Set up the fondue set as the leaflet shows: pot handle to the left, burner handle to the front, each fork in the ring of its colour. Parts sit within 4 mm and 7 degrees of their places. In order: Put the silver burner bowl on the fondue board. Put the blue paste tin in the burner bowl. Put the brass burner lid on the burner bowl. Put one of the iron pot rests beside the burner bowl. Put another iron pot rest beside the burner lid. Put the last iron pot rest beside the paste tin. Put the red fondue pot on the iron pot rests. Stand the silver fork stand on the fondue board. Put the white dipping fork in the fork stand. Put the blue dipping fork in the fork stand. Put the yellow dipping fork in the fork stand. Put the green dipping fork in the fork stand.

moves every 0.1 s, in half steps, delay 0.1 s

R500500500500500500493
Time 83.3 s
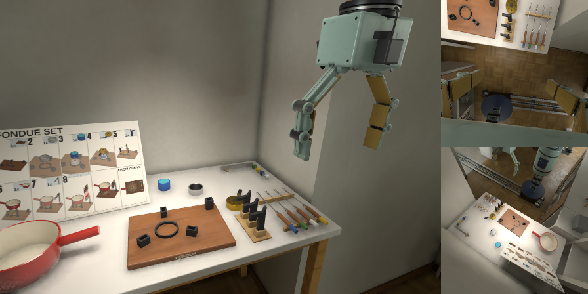C520 R560539360500600500593500537176e575375274

R488506507
R472514520503500501480
R450528537505500502500
R434536551508500503481
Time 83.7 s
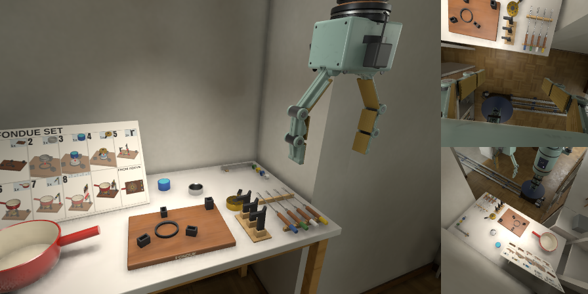C520 R554542365499600501593500537156e571379277

R421542560510500503500
R414544565510498504479
R412544566511498506500
R412546566513500505480
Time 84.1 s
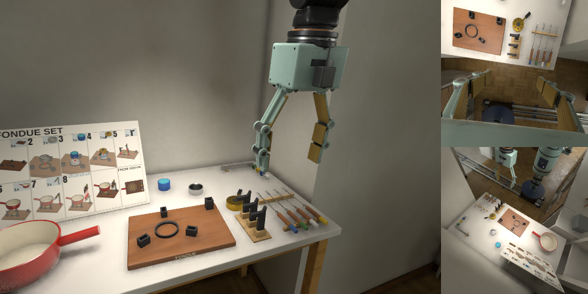C520 R536551378498600506592500538126e561390286

R411546567513500505500
R412546566513498505480
R415546567514498507500
R415548567516500507491
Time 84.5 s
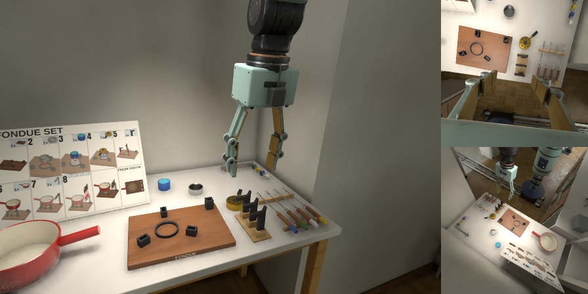C520 R518561392495599512592500538097e551403294

R419548566514500507500
R424548563514500507500
R435544559513498505500
R442542554513498505500
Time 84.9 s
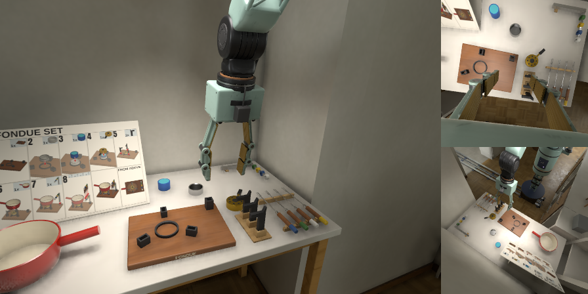C520 R500572407493598518592500539094e542418302

R453536545511500506500
R465528536509500505500
R474518526508500503500
R483512518508500503500
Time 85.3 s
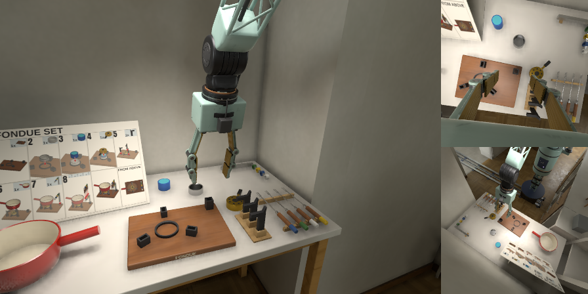C520 R493578413491597522592500539094e537428305

R492506507
R499506503
hold
R500500500
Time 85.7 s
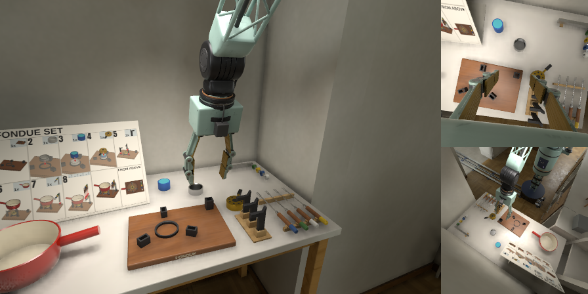C520 R492579414490597524592500539094e537428305

hold
hold
R492506523500500500497
R483512548503500501492
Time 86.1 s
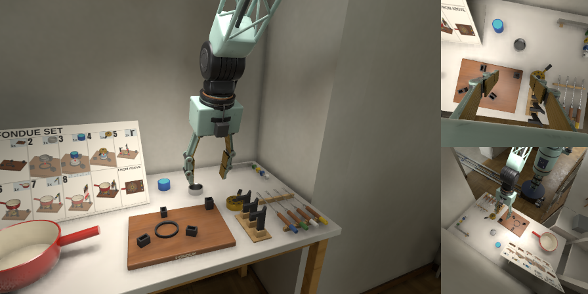C520 R491579416490596524592500539094e536430306

R476520568503500501500
R472518580505500502489
R471522587508502503500
R471524583508502503496
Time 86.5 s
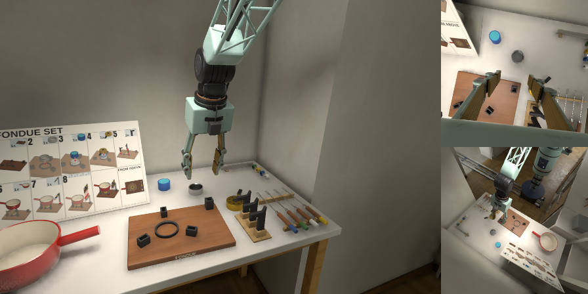C520 R485584434490596525593500538080e534449313

R473518576510500504500
R475522571510500504500
R479532560
R481542549510502503500
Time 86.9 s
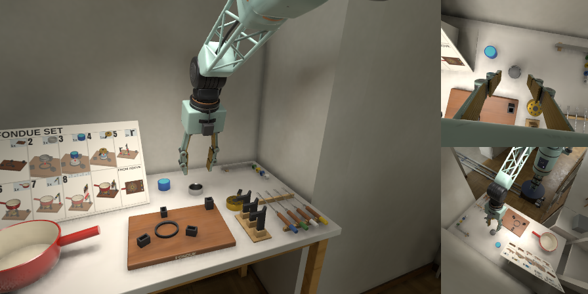C520 R480589448489595528593500538079e532472319

R489548531
R493544516508500503497
R497534508
R499522503
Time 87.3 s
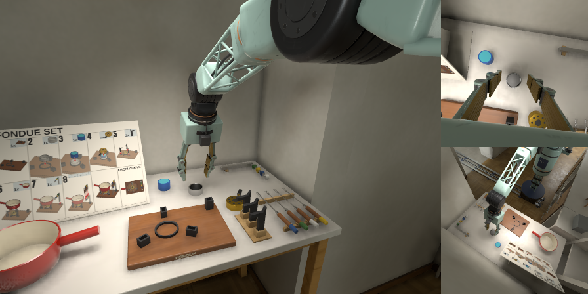C520 R479597451488594531593500537076e532482320

R500514500503500501500
hold
R499500498
R500500500
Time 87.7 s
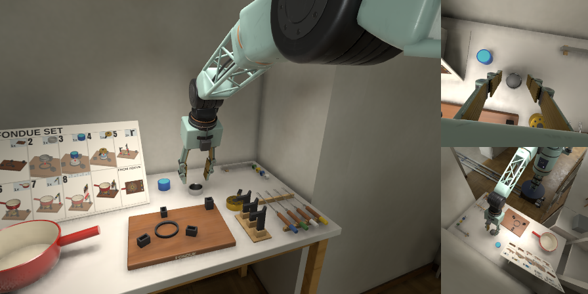C520 R479599451487594532593500537076e532482320

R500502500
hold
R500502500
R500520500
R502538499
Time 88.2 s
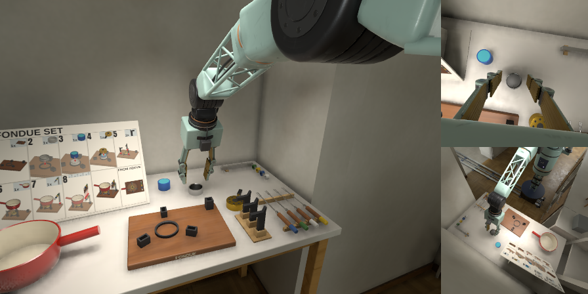C520 R479599451487594532593500537076e532483320

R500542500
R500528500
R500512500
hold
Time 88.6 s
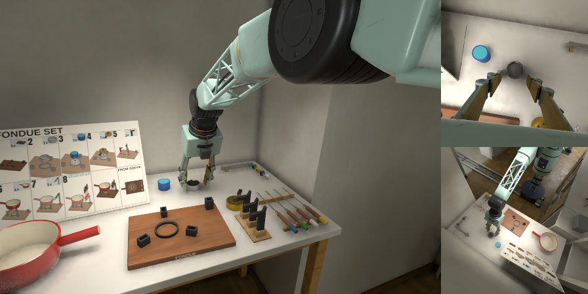C520 R479607451487594532593500537076e532488321

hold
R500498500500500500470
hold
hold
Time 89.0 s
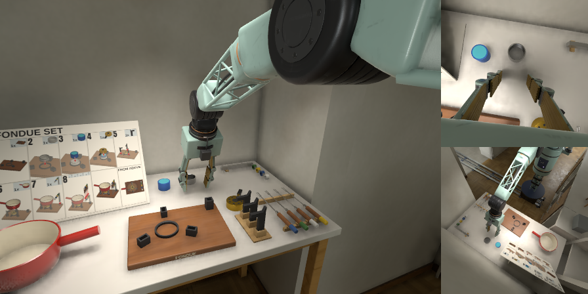C520 R479607451487594532593500537074e532488321

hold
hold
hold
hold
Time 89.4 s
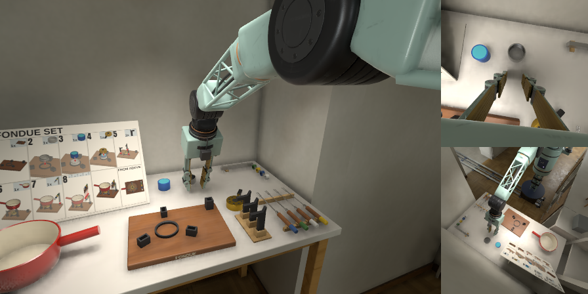C520 R479607451487594532593500537046e532488321

hold
R500476500
R499452503503500501512
R493430514510500503500
R486432529516500507524
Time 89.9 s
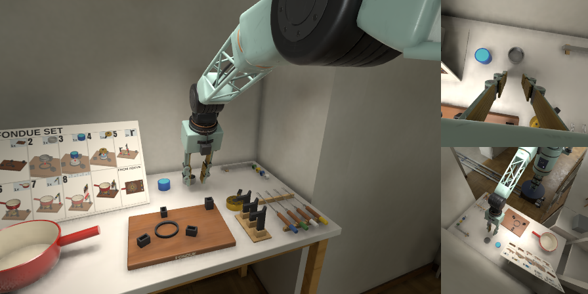C520 R478596453485592537593500537056e532479320

R477446550518500508500
R471464568521500509513
R471500566521500509500
R478522552523500508500
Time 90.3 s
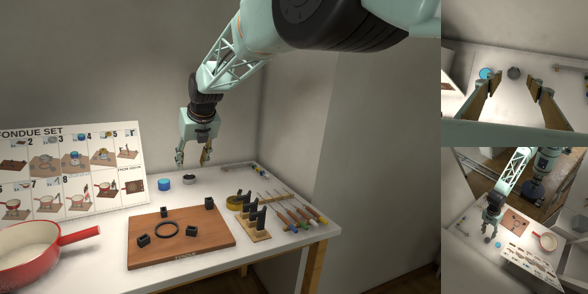C520 R473590464481587546593500537076e531482320

R487536531520500507500
R495540513513500505500
R499530503508500503500
R500520500
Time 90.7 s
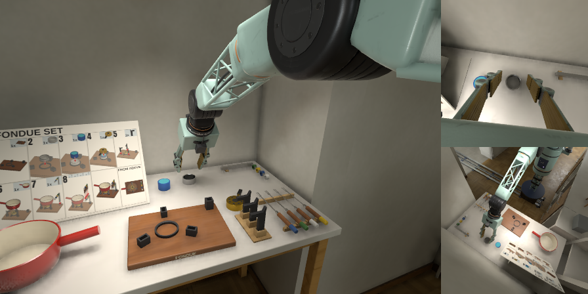C520 R472598468478581554593500537076e531486320

hold
hold
hold
R496522506501500502500
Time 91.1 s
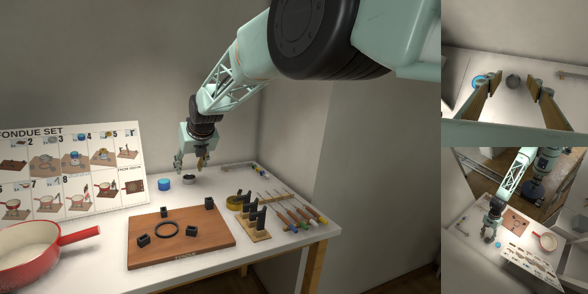C520 R471599468478581555593500537076e531486320

R494540511
R497546510
R500528504
R501514502
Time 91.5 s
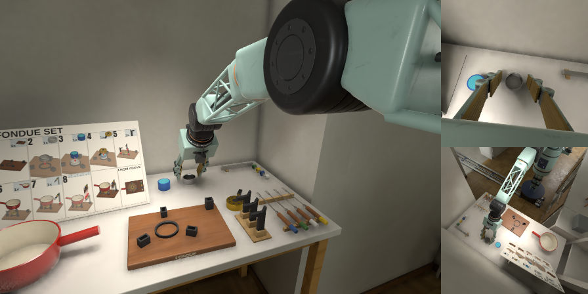C520 R471606470478581554593501537076e531497321

R500508500502500499500
hold
R499500498502500499469
R500502500500500500500
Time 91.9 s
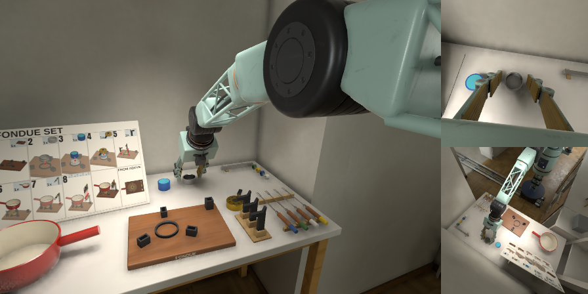C520 R471607469478580555593500537073e531496321

hold
hold
hold
hold
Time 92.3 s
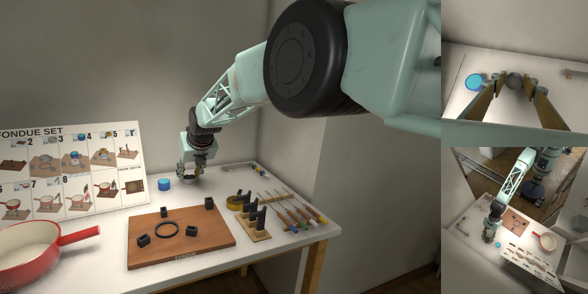C520 R471607470478580555593500537055e531497321

hold
hold
R499472498
R499446492500498500500
R498436473
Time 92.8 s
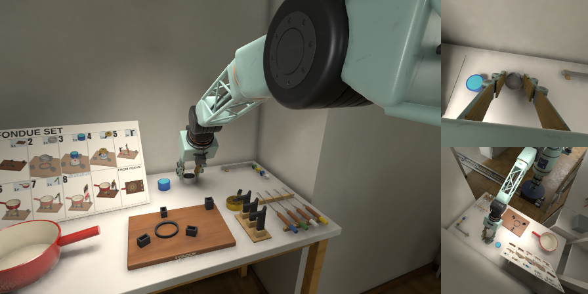C520 R471599468477579556592500538054e531489321

R496454454497496499500
R496472437497496499500
R496476422
R495484413493496499500
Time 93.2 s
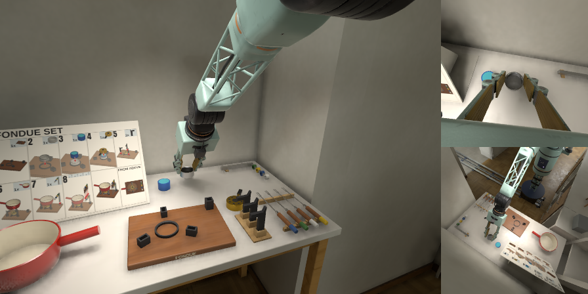C520 R470594456475578557592500540054e530464316

R495484407
R493482403494496496500
R490482396494494496500
R492482391
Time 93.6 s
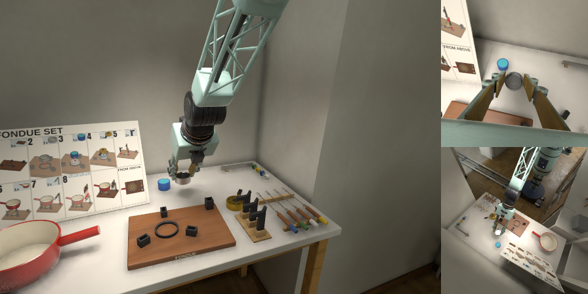C520 R468590435474579556590499543054e527443308

R492480389495496498500
R489480383495494498500
R488480380492494497500
R484482381493494499500
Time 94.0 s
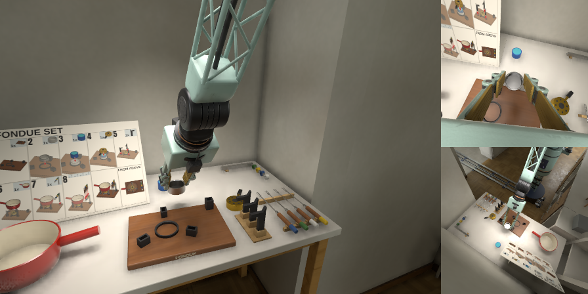C520 R467584406471579555588500547054e525426299

R483486388495494498500
R488508412495496498500
R491532437495496498500
R494546470496496500500
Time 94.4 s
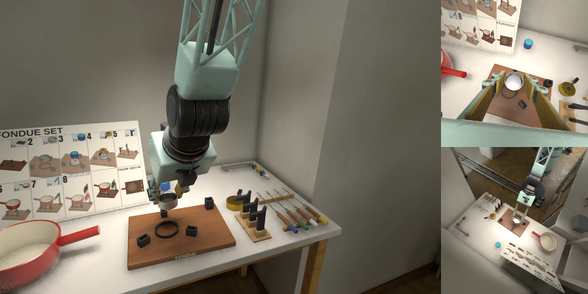C520 R465586390471580553587499549054e521418292

R496546491
R498538501
R500528500
R500514500
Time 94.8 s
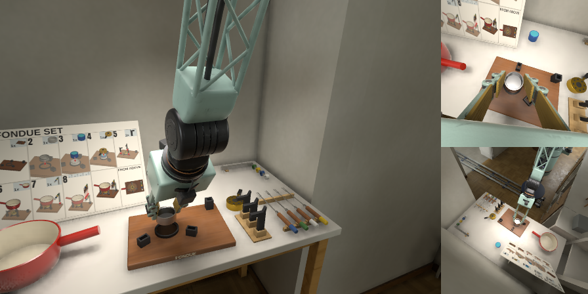C520 R465594389470580552587500550054e520424294

R500508500
hold
hold
hold
